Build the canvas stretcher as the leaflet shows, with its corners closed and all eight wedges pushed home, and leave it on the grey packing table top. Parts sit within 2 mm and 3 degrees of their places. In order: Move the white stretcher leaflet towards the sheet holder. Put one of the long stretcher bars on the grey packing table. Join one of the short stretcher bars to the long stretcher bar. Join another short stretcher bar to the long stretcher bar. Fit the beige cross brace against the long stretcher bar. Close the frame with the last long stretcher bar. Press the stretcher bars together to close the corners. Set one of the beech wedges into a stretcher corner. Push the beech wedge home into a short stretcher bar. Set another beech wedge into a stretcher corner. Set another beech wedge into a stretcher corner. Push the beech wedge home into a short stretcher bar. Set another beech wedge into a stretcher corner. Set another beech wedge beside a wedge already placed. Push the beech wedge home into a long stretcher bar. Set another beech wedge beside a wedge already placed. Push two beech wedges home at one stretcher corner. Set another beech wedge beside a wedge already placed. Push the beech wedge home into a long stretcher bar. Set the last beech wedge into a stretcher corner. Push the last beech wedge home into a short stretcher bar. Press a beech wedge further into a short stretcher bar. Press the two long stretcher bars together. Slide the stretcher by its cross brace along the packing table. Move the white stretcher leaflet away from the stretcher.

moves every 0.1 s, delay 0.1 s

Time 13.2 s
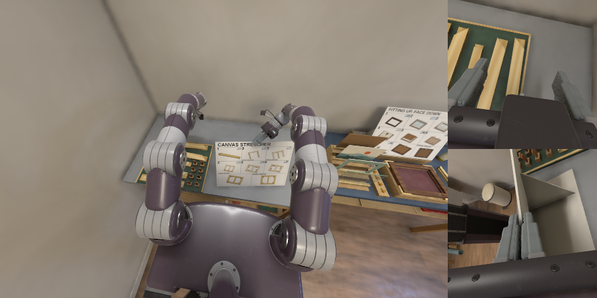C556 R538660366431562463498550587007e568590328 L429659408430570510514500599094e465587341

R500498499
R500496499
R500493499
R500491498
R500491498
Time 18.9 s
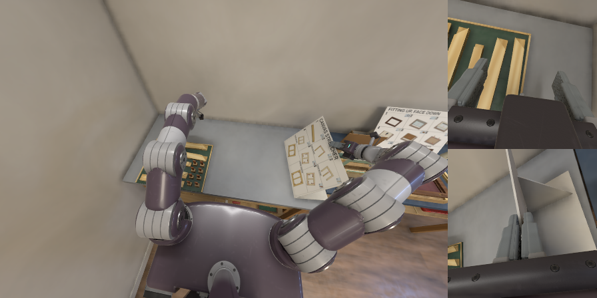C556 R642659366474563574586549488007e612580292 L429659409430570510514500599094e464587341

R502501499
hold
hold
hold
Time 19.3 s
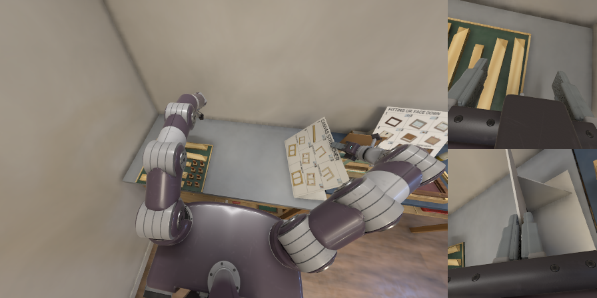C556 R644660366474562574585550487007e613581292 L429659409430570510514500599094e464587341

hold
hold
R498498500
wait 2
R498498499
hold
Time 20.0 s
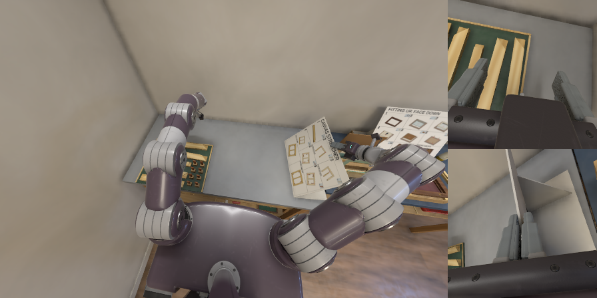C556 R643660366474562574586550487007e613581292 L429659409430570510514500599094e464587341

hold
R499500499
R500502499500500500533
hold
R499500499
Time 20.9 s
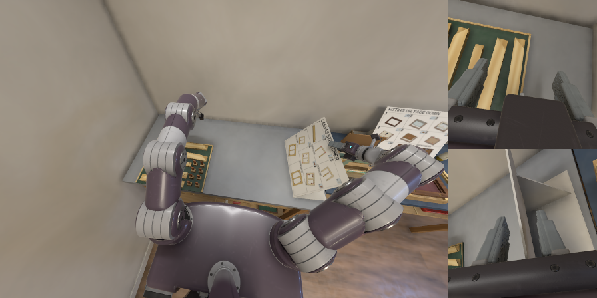C556 R645659366474562574585550487040e613581292 L429659409430570510514500599094e464587341

R513475498
R513472497
R505472495501499499500
R493475491501498498500
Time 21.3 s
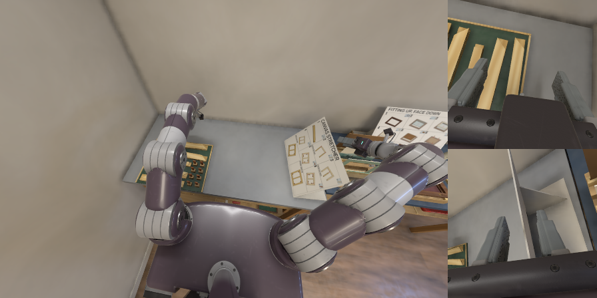C556 R649649365474562574586550488040e613577290 L429659409430570510514500599094e464587341

R478484480502494494500
R465493469504491490500
R457497461505489488500
R454498458504487487500
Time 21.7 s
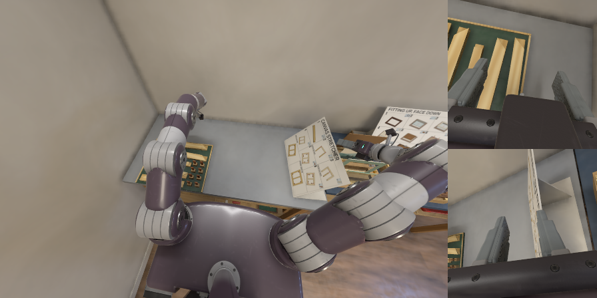C556 R637644354475562575592538500040e606564283 L429659409430570510514500599094e464587341

R452498457504486487500
R452499457504486487500
R452499457504486487500
R453499458504486488500
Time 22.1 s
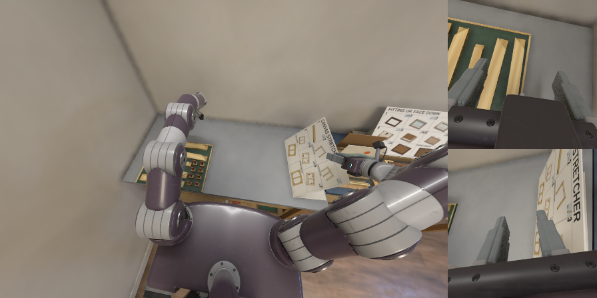C556 R618644335474562574596518520040e595553273 L429659409430570510514500599094e464588341

R458499462504488489500
R464499468504490491500
R472499475503491493500
R480500482501493495500
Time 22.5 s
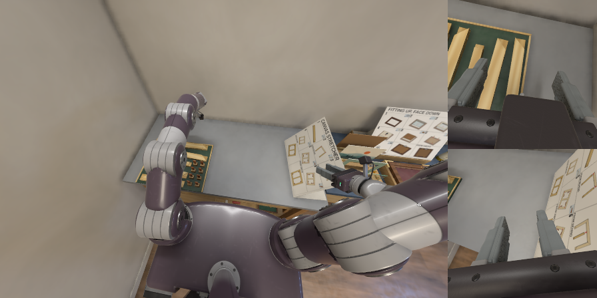C556 R603643322472561574594501534040e587548266 L429659409430570510514500599094e465588342

R489500490
hold
R499500499
hold
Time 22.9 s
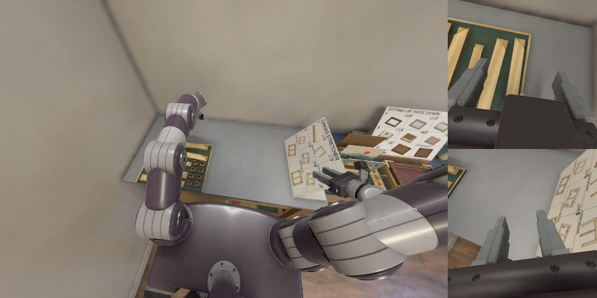C556 R601644319471562573593500537040e585548265 L429659409430570510514500599094e465588342

hold
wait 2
R500500498
hold
hold
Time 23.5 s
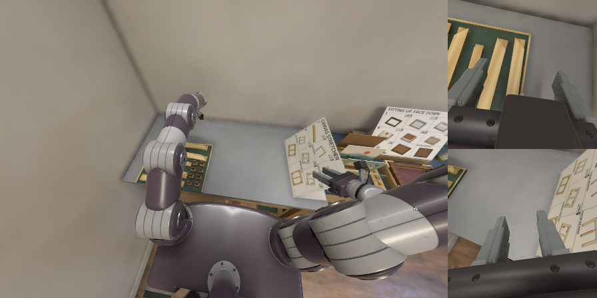C556 R601644319471562573593500537040e585548265 L429659409430570510514500599094e465588342

hold
R499500499 L499501499
R499504499e504504501 L499505499e499508499
R499511499e504511501 L499511499e500513499
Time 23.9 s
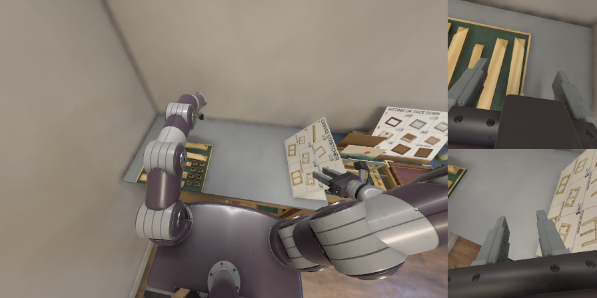C556 R601644319471562573593500537040e586548265 L429660409430570510514500599094e465589342

R500517499e504517501 L500517499e500517500
R500520499e504519501 L500519499e500519501
R499517499e502518500 L499517499e500517500
R499516499e501517500 L499516499e500517500
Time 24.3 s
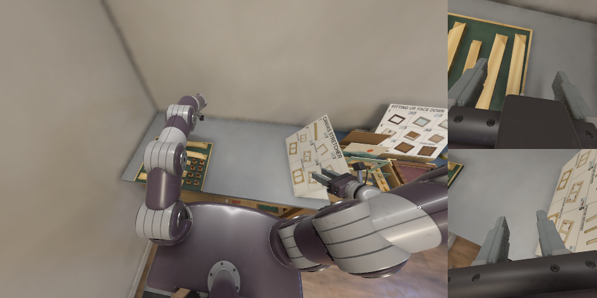C556 R601646319471562573593500537040e587549265 L429661409430570510514500599094e465589342

R499515498e500517500 L499516499e500517500
R499515499e500517500 L499516499e500517500
R499514499e500516500 L500514499e500516500
R500513499e500515500 L500513499e500515499
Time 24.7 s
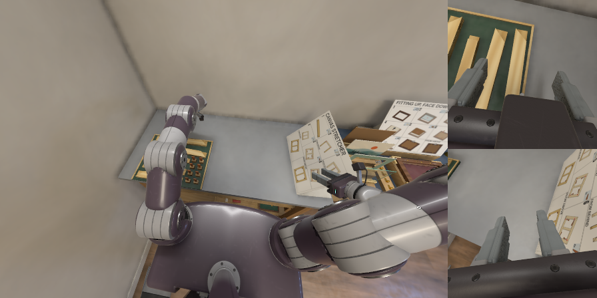C556 R601646319471562573593500537040e587549265 L429661409430570510514500599094e465590342

R500514499e500516500 L500515499e500516500
R499514499e500516500 L499515498e499516500
R499515499e501516500 L499515499e499516500
R499514499e501516500 L499514499e500515500
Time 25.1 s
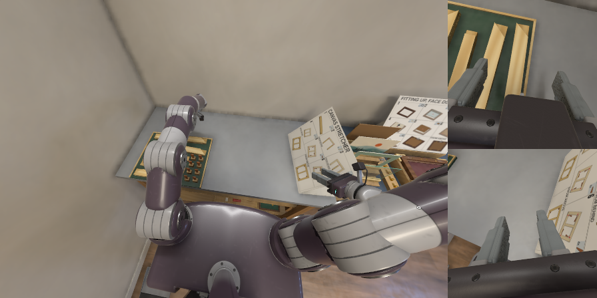C556 R601646319471562573593500537040e587549265 L429661409430570510514500599094e465590342

R499513499e500515500 L499513499e500515500
R500514499e500515500 L500514499e500515500
R500514499e500515500 L500514499e500515500
R499513499e500515500 L499514499e500515499
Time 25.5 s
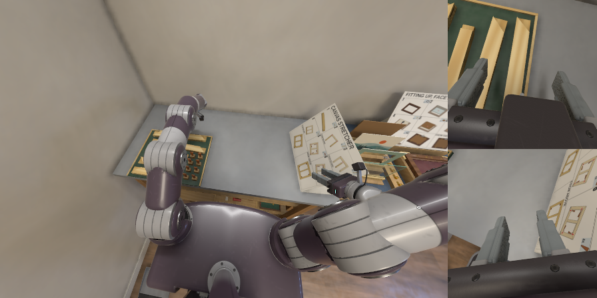C556 R601646319471562573593500537040e587549265 L429661409430570510514500599094e465590342

R499513499e500514500 L499513499e499515499
R499514499e501515500 L499514499e499516499
R499514499e500515500 L500514499e500515500
R500513499e500515500 L500513499e500514500
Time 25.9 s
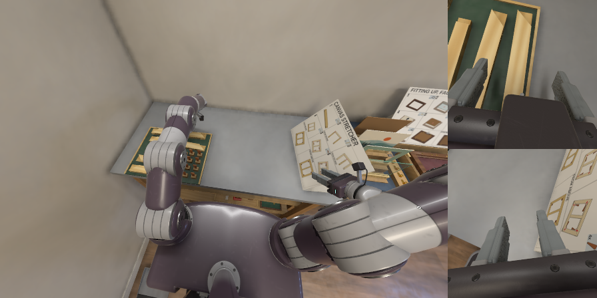C556 R601646319471562573593500537040e587549265 L429661409430570510514500599094e465590342

R500513499e500515500 L500513499e500514500
R499511499e499514500 L499511499e499514499
R499506499e496510498 L499506499e499510498
Re496505499
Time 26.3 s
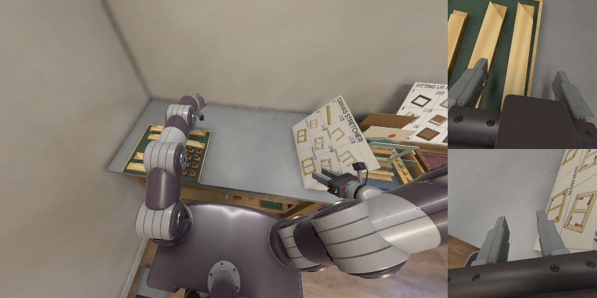C556 R601645319471562573593500537040e586548265 L429660409430570510514500599094e465589341

hold
hold
hold
L499510498500500499462
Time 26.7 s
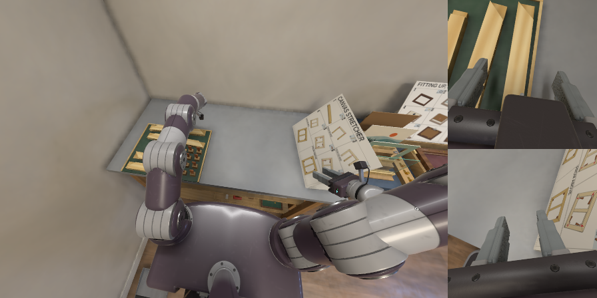C556 R601644319471562573593500537040e586548265 L429659409430570510514500599094e465589341

L498521497501500499500
L497523496
L498519497501500499500
L499510498501500499500
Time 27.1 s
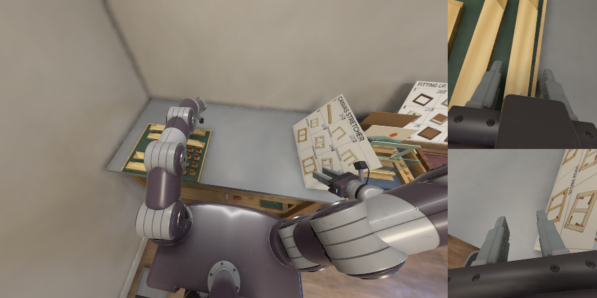C556 R601644319471562573593500537040e586548265 L429668408430571510513499599056e464593342

hold
L500500498
hold
L499500499
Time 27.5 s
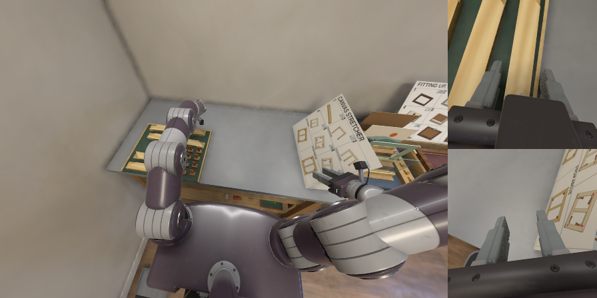C556 R601644319471562573593500537040e586548265 L429669408431571510513498599056e464593342

L496503500
L492507500
L492512500
L495514499
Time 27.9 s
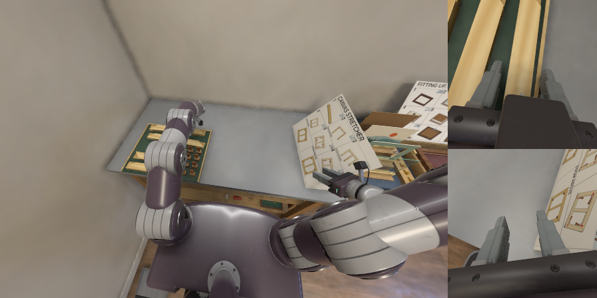C556 R601644319471562573593500537040e586548265 L426673408431571510513498599056e463596343

L498513499
L499510499
hold
L500501499
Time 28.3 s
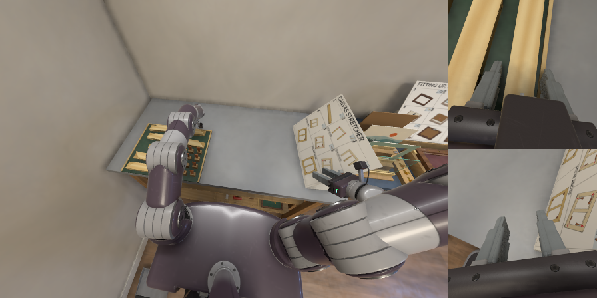C556 R601644319471562573593500537040e586548265 L426677408431571510513498599056e463599343

hold
L500499499500500500460
L499499499500500500460
L499499499500500500460
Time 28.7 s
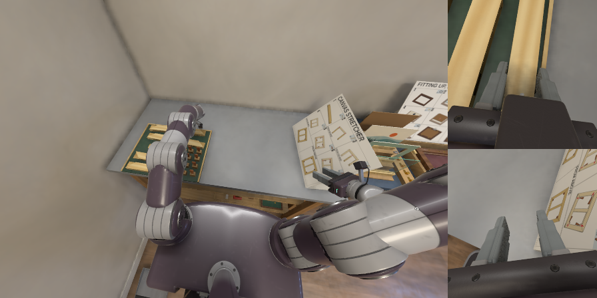C556 R601644319471562573593500537040e586548265 L426677408431571510513499599040e463599343

L499499499500500500490
L500499499500500500490
L500499499500500500490
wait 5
Re499500500 Le500495505
hold
hold
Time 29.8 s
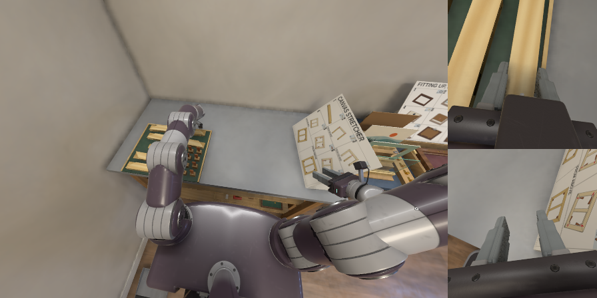C556 R601645319471562573593500537040e586548265 L426678408431571510513499599040e463598345

hold
hold
L499495500
L499491499
L500487499
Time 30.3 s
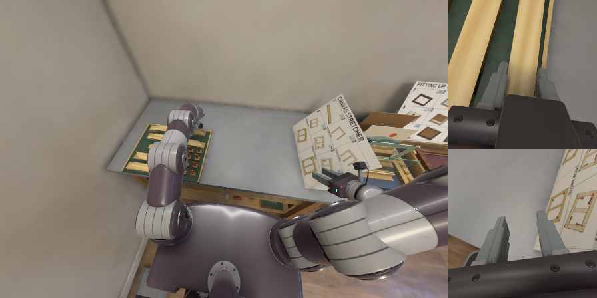C556 R601645319471562573593500537040e586548265 L426677408431571510513499599040e463597344

L500482499
L499475499
L501469498500501500500
L512466498500510500500
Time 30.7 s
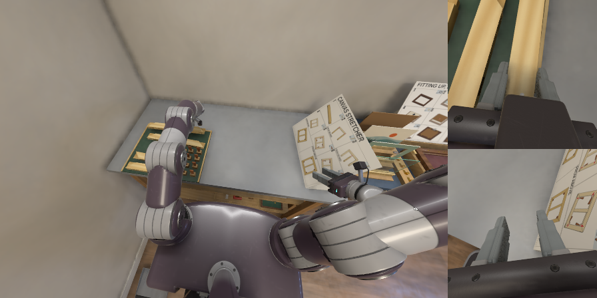C556 R601645319471562573593500537040e586549265 L426668408431571511514498599040e463589342

L524468499500521500500
L535478499500530500500
L542491498500536500500
L546499498500538500500
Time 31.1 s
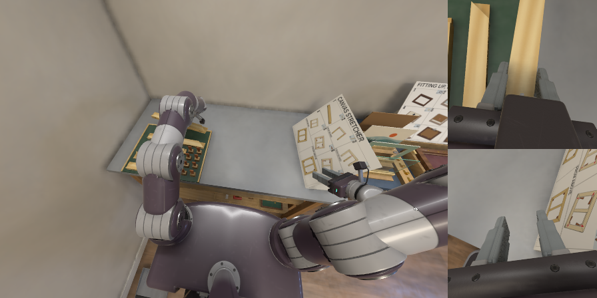C556 R601645319471562573593500537040e586549265 L438657408438570535548498588040e467572332

L548500498500538500500
L549500498500539500500
L549500496500539499500
L550500495499539499500
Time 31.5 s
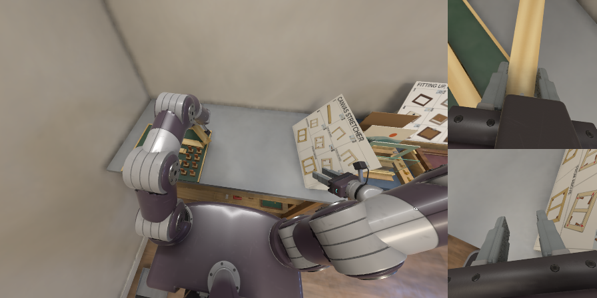C556 R601645319471562573593500537040e586549265 L459657408467569564588499547040e469566322

L550500494499539499500
L549500493500538499500
L548499492500538499500e494517478
L547498491500538500500
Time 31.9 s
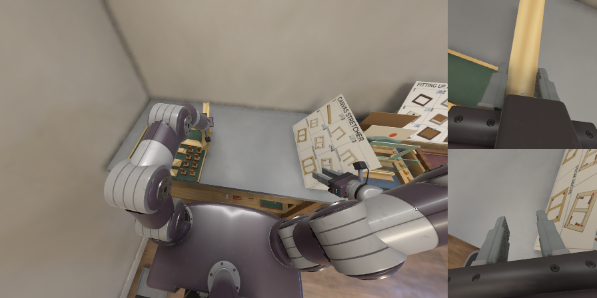C556 R601645319471562573593500537040e585549265 L480657405506570572600499493040e467570313

L555499489499544500500
L570501482498553499500
L578505474495559498500
L573506470494557498500
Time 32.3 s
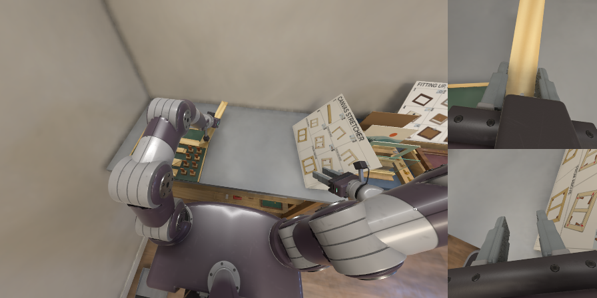C556 R601644319471562573593500537040e585548265 L496655405534568565587504450040e468563324

L560505473496551499500
L548501481499543499500
L545498486500540499500
L544499486500539500500
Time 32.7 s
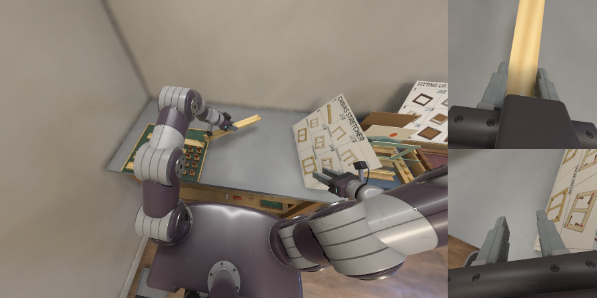C556 R601644319471562573593500537040e585548265 L522656395567570523532501405040e472569334

L543500486500539499500
L539509488501536499500
L533521489501531499500
L521532492500520499500
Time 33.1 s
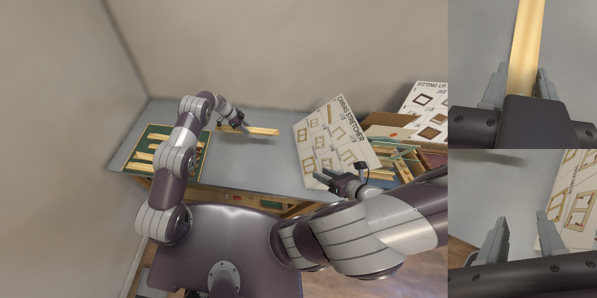C556 R601644319471562573593500537040e585548265 L539660390568571484476501403040e482589342

L508539496
L501534499501501498500
Re500500501 L499525499e501520504
L499514500
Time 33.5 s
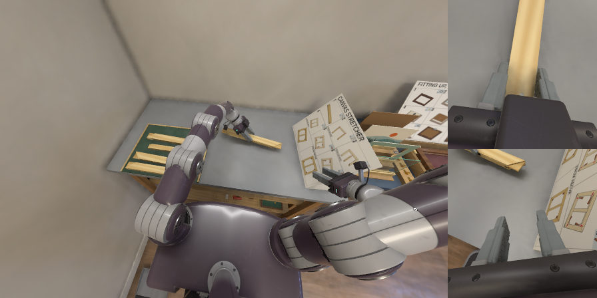C556 R601644319471562573593500537040e585548264 L543675388566571475464501407040e484604344

hold
R499499499
hold
hold
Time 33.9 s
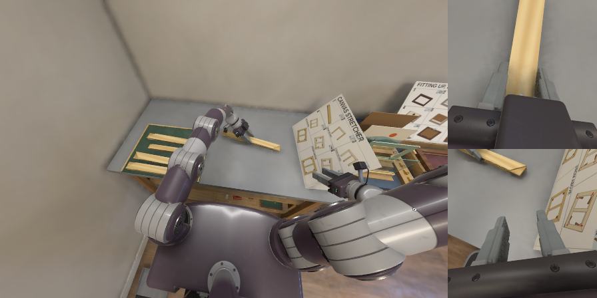C556 R601645319471562573593500537040e585549265 L543678388567571476465502406040e484606344

hold
hold
hold
L498499499
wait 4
L499500499
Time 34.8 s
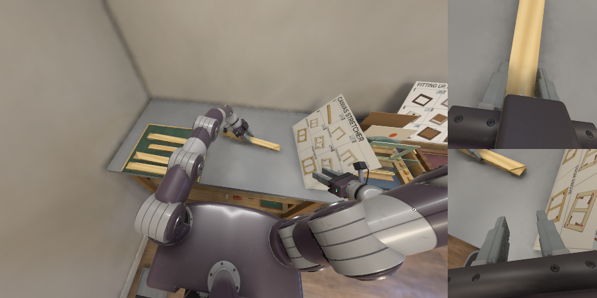C556 R601645319471562573593500537040e585549265 L543678388567571476465502406040e484606344

L499501499
L500502499
L500502499
L499502499500499501500
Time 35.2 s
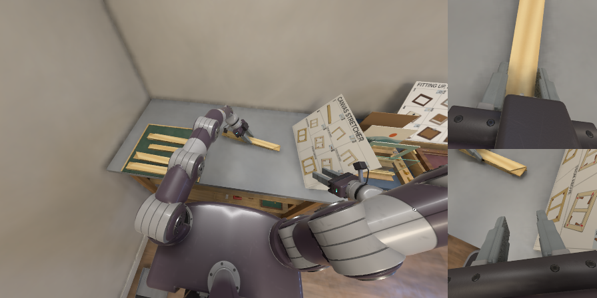C556 R601645319471562573593500537040e585549265 L543679388567571476465502407040e484607344

L499502499
L499501499
L499499499
hold
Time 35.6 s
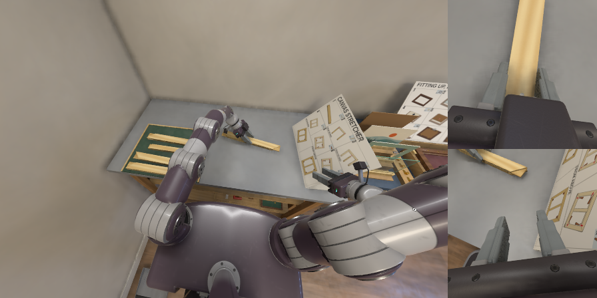C556 R601645319471562573593500537040e585549265 L543680388566571477465501406040e484607344

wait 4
R499499499500500500514 L499499499500500500516
hold
hold
hold
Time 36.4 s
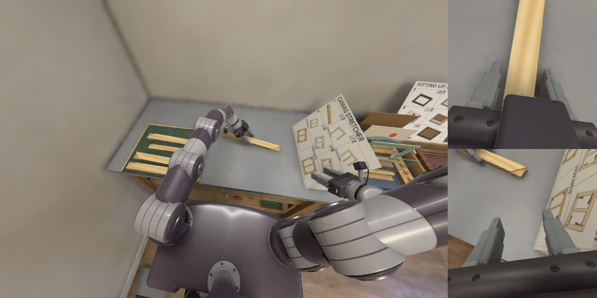C556 R601645319471562573593500537054e585549265 L543680388566571476465501406056e484607344

hold
L499496499
L499493499
L498488499
L498483499
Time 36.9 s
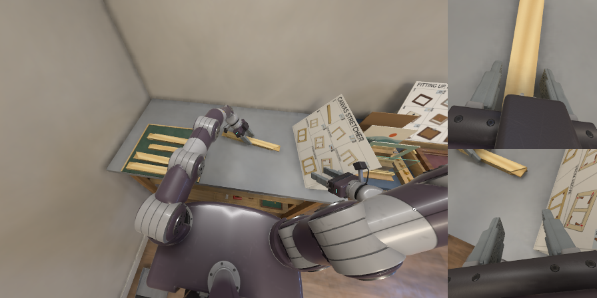C556 R601645319471562573593500537054e585549265 L543677388566571477466501406056e484605344

L499478499
L499475499
L495468497500498500500
L490459496500495500497
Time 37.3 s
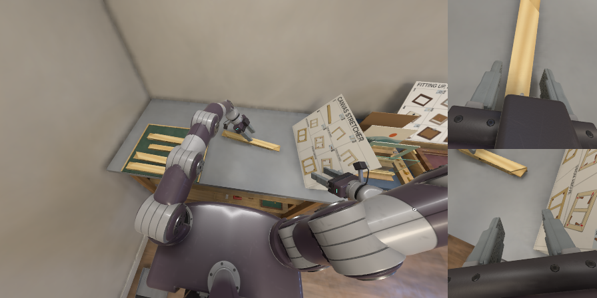C556 R601645319471562573593500537054e585549264 L543666388567571478467501406056e483594343

L478465493500485499500
L461482489499472499500
L449494486499465499500
L445499486499463500500
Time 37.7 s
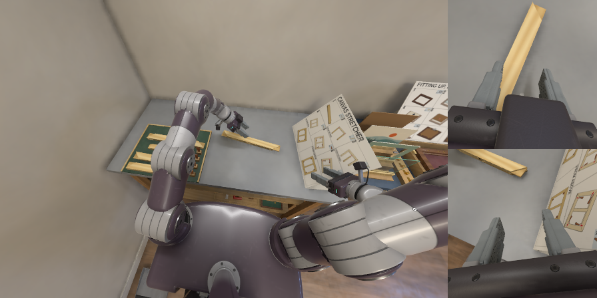C556 R601645319471562573593500537054e585549265 L528657385572569503503501400053e474569335

R493500505500499500500 L444500486499462501500
R486502513500496500500 L444500486499462501500
R476503522500493499500 L443501486499462500500
R467505530500491499500 L442501485499462500500
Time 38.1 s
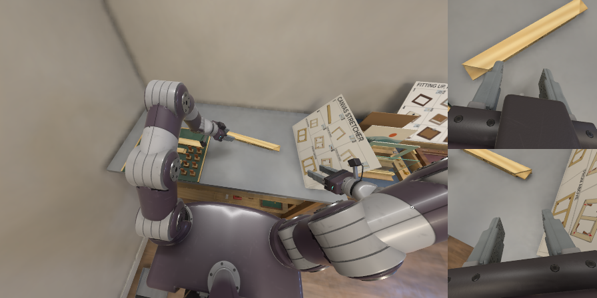C556 R595646325467562571591500542054e584549269 L504657379559569541557500418053e465556323

R459506536500489500500 L440501485499462501500
R456506539500488500500 L439501485499462501500
R455507541500488500500 L439501484500461501500
R454507542500487500500 L439500483500461501500
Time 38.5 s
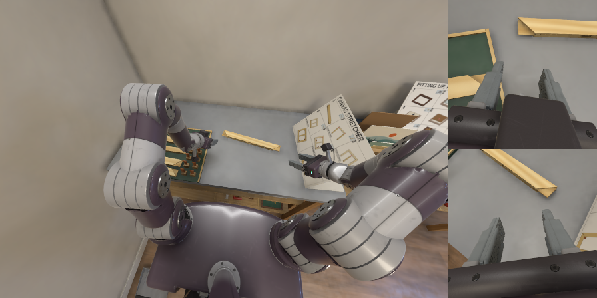C556 R577649342455563563582501557054e580552281 L478658372528570566592499462053e460552311

R455507542501487500500 L439500483500461501500e497495487
R455506542501488500500 L438500482499461501500e497497492
R455507542501488500500 L437500481499461501500e497498495
R454507542501487500500 L437499480500460501500e497499498
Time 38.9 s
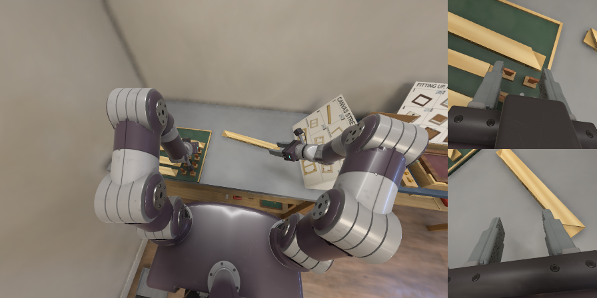C556 R557653360444563554570501572054e574558296 L452658364489571570598498517053e458550306

R455506541500487500500 L438499478500460501500e496500503
R456506542500488499500 L439499477500460501500
R456507542501488499500 L440499476499461501500
R455507542501487500500 L440499475499461501500
